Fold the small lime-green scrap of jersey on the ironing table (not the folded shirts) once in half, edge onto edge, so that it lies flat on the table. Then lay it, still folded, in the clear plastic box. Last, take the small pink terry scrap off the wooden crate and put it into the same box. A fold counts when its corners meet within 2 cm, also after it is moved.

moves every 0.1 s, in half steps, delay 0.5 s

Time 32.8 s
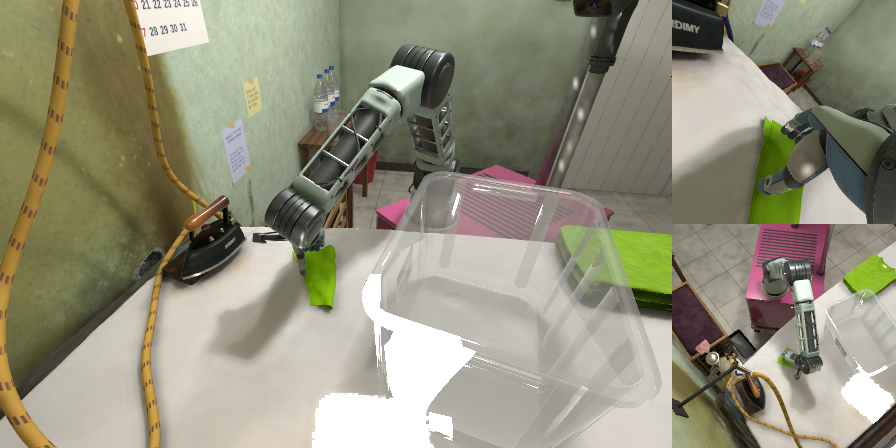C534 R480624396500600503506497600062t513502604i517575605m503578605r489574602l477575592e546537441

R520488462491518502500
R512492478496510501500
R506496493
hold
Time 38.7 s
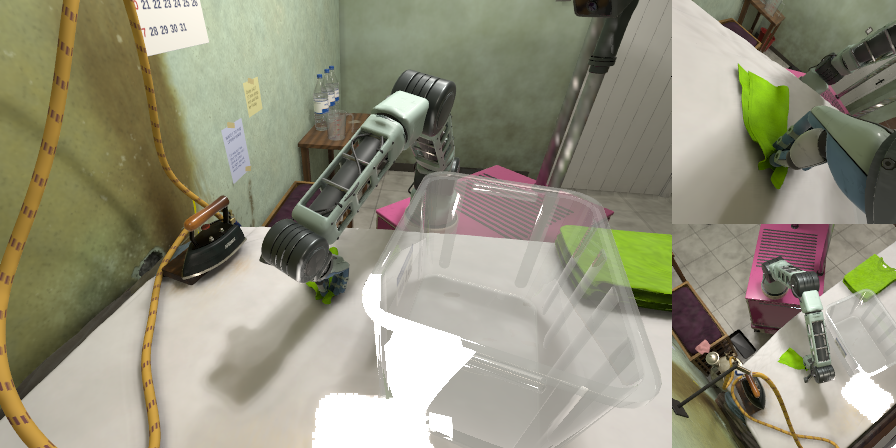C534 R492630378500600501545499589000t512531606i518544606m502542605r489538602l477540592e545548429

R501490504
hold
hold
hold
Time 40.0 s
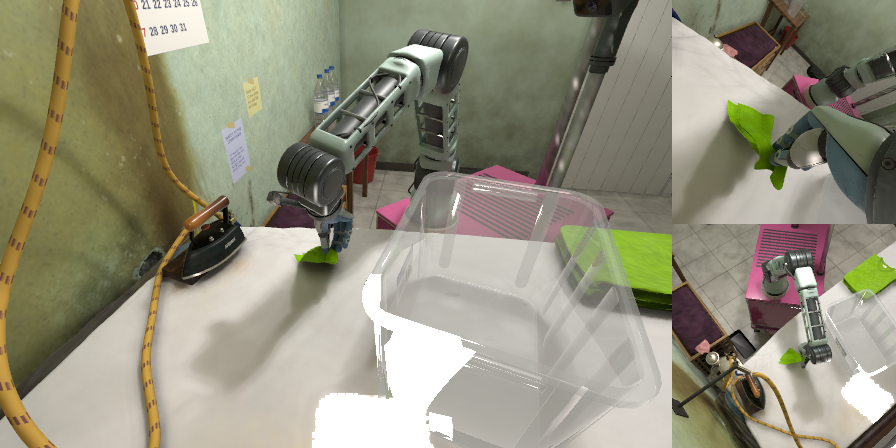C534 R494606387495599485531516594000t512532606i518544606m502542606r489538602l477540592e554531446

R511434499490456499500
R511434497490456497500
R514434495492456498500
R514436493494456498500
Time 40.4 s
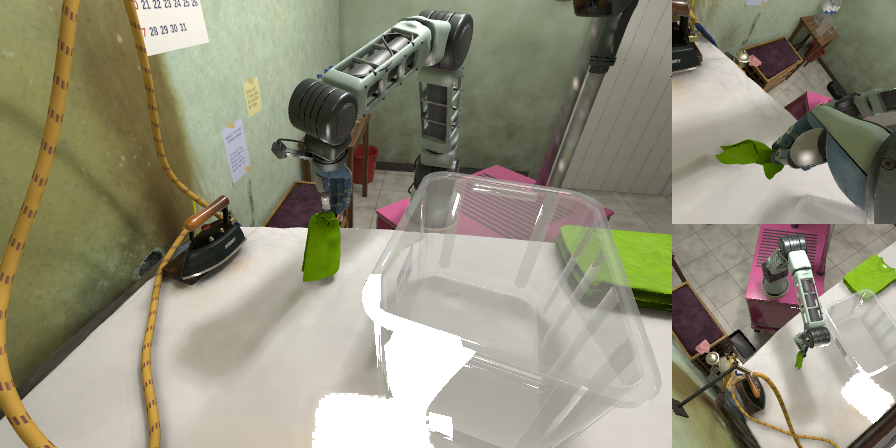C534 R495588391500597475506525597000t513534605i518544606m502542606r489538602l477540592e559523459

R517434492494456498500
R517436492494456498500
R517436490494456498500
R518436488496456499500
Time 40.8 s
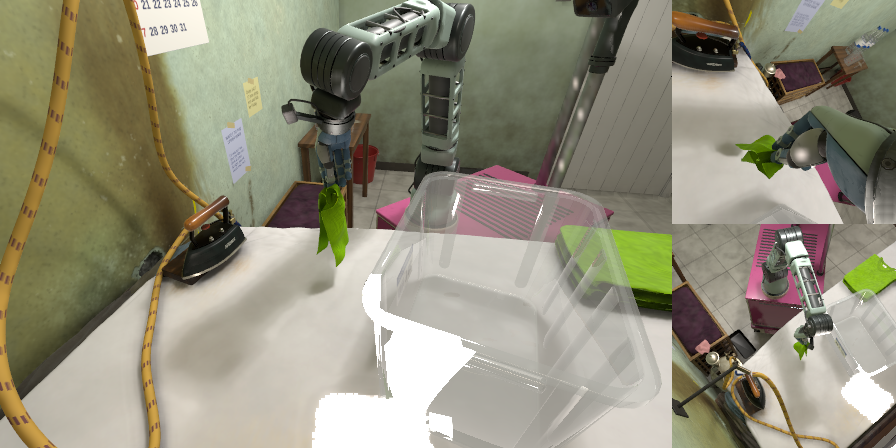C534 R497573391510595470475532591000t512534605i518544606m502542606r489538602l477540592e562519466

R520436489496456499500
R520436487496456499500
R521436485497456497500
R523438483499456498500
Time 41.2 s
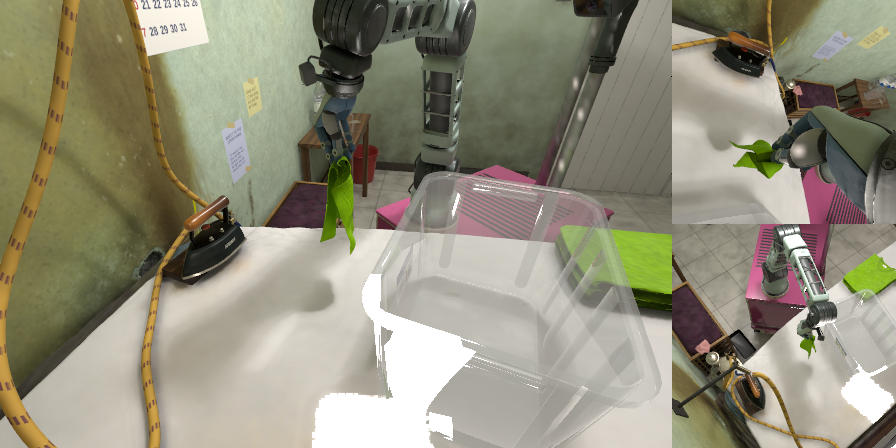C534 R500560388522593471447536577000t512534605i518544606m502542606r489538602l477540592e564518470

R523438483498454499500
R523442483498458499500
R522444485500460500500
R520450487501464498500
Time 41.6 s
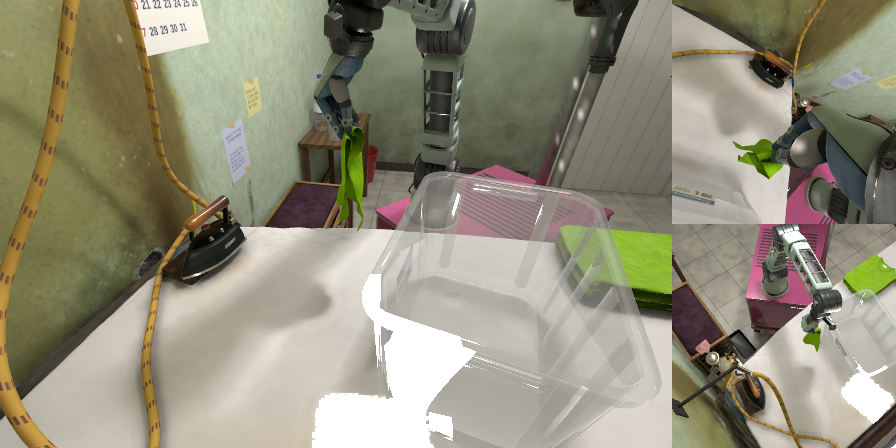C534 R504546385531592478425538554000t512534605i518544606m502542606r489538602l477540592e564517471

R517460490499472498500
R510476494498484499500
hold
R502498501500498500500
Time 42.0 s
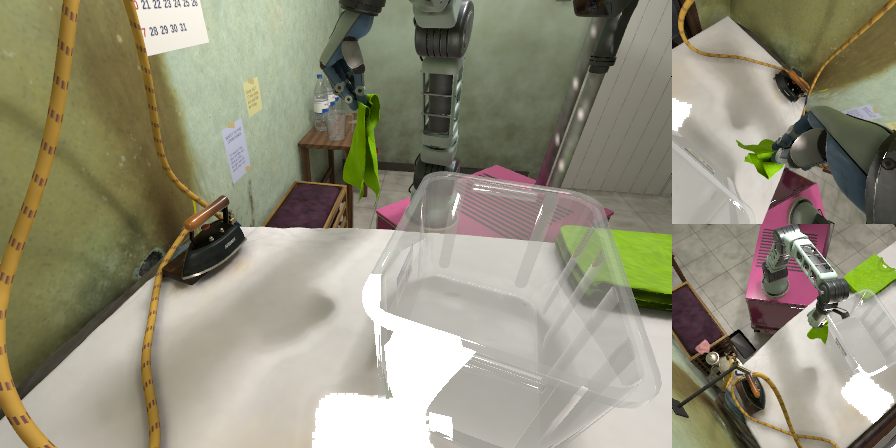C534 R509533382538592489412540527000t512534605i518544606m502542606r489538602l477540592e563518468

hold
hold
hold
hold
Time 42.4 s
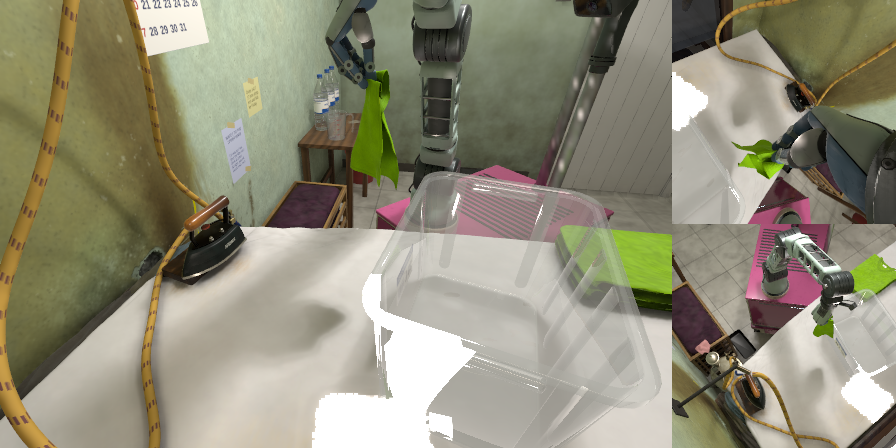C534 R512526380540591495409540511000t512535605i518544606m502542606r489538602l477540592e561520465

hold
hold
hold
hold
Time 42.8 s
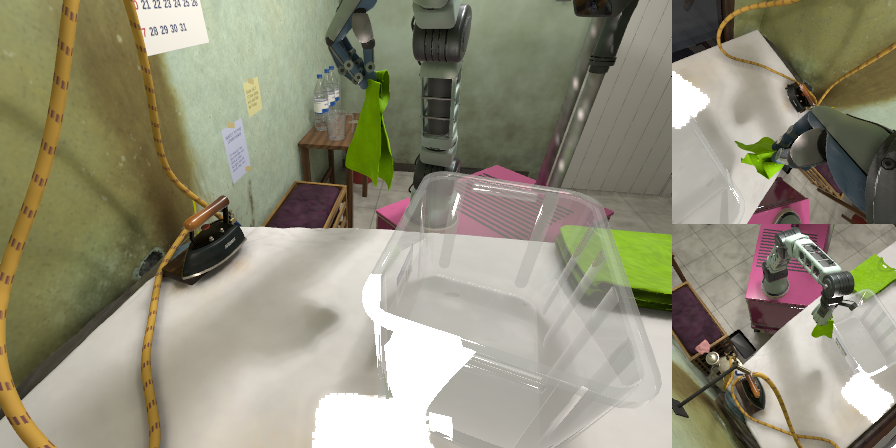C534 R512527380540591495409541510000t512535605i518544606m502542606r489538602l477540592e561520464

hold
hold
hold
hold
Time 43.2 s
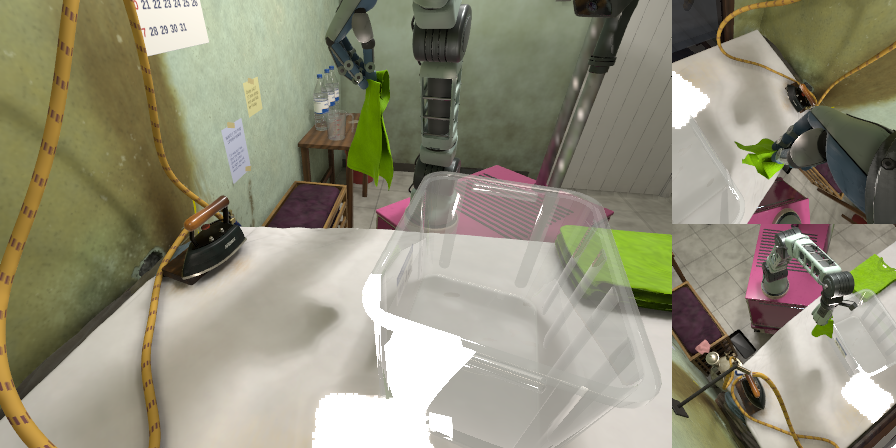C534 R512527380540591495409541511000t512535605i518544606m502542606r489538602l477540592e561520465

hold
hold
hold
hold
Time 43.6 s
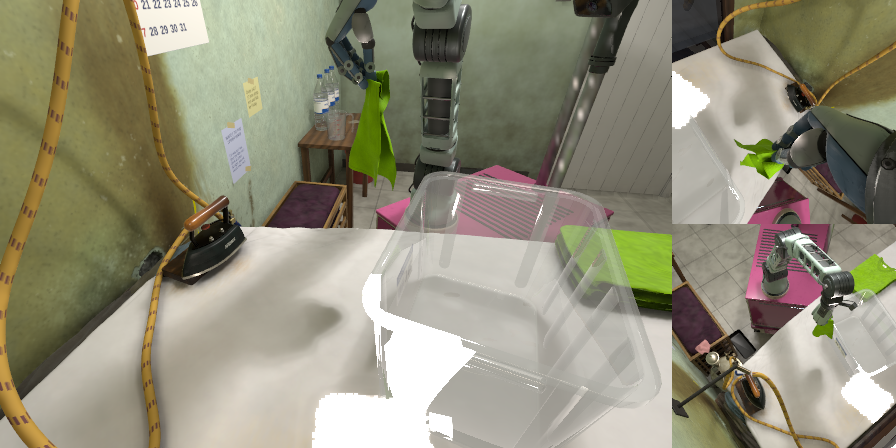C534 R512527380540591495409541511000t512535605i518544606m502542606r489538602l477540592e561520465

hold
hold
hold
hold
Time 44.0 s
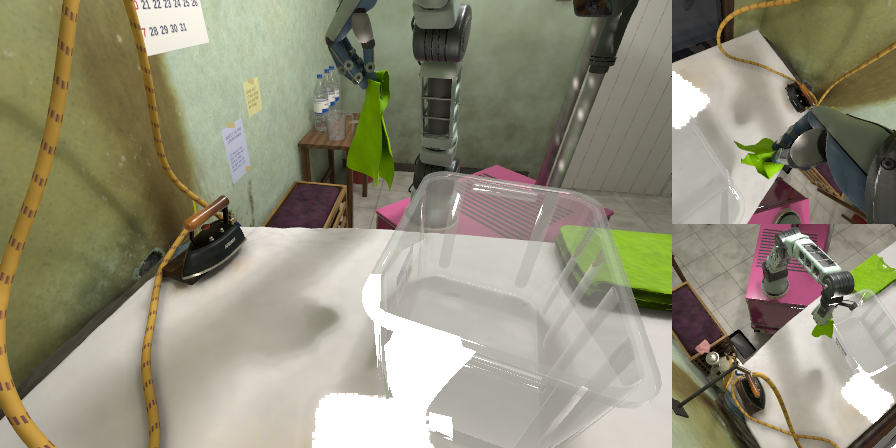C534 R512527380540591495409541511000t512535605i518544606m502543606r489538602l477540592e561520465

hold
hold
hold
hold
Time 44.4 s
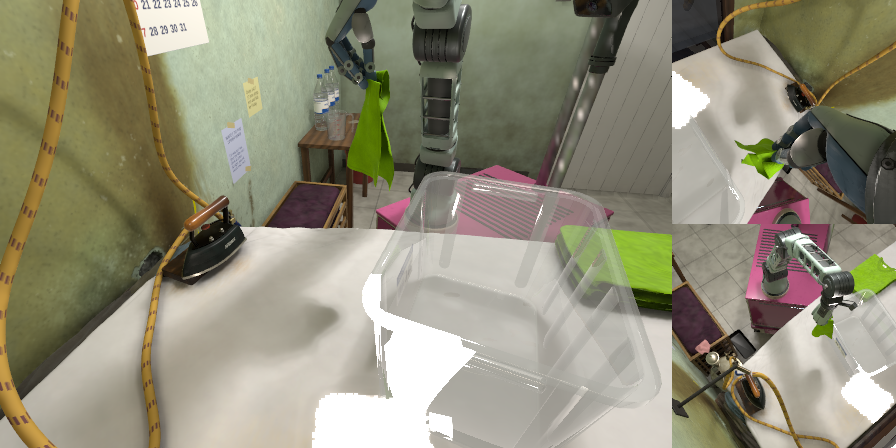C534 R512527380540591495409541511000t512535605i518544606m502543606r489538602l477540592e561520465

R518496478495492503500
R535494451490484508500
R548492434485480511500
R554492427482476512500
R560492421482474514500
R565492418480472513500
R569494417480472513500
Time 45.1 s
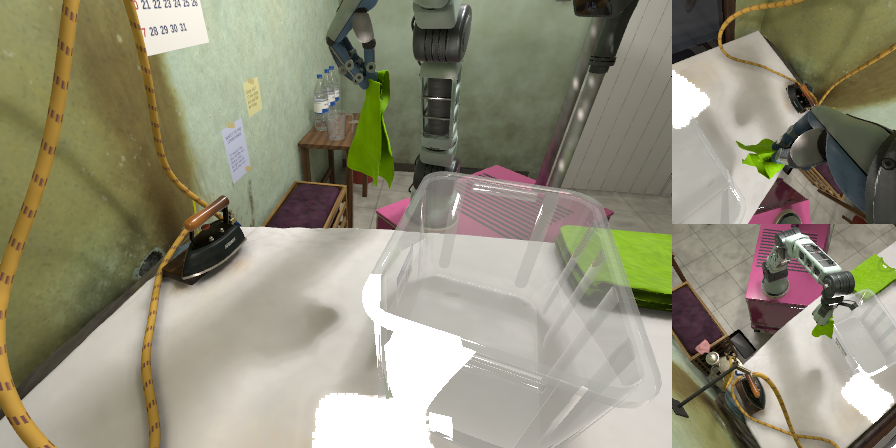C534 R513526378540592495409540508000t512535605i518544606m502543606r489538602l477540592e561520464

R573500418482472512500
R576512414484472512500
R572526415487472511500
R554554421496476507500
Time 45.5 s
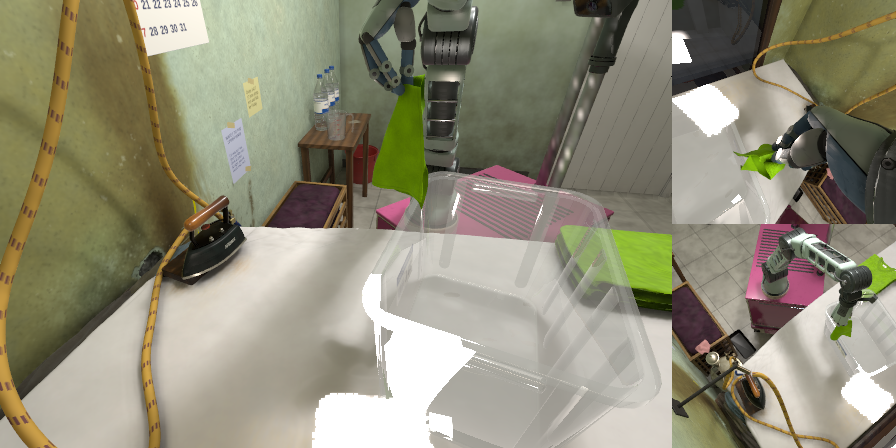C534 R524525362533594490406531487000t512535605i518544606m502543606r489538602l477540592e565522460

R533580428505482505500
R521598435512488503500
R512604445514490502500
R504610453514492502500
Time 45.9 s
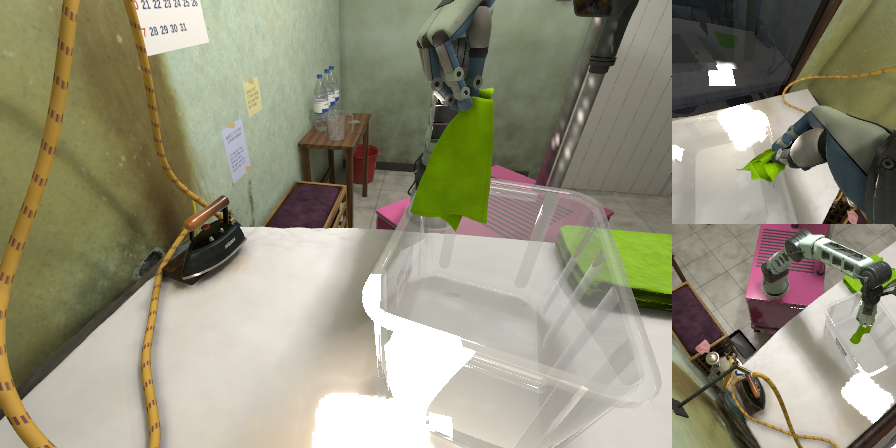C534 R539526342526595485409519464000t512535605i518544606m502543606r489538602l477540592e569524454

R501610463514494502500
R501610473516496502500
R498610483514496504500
R499608489514496504500
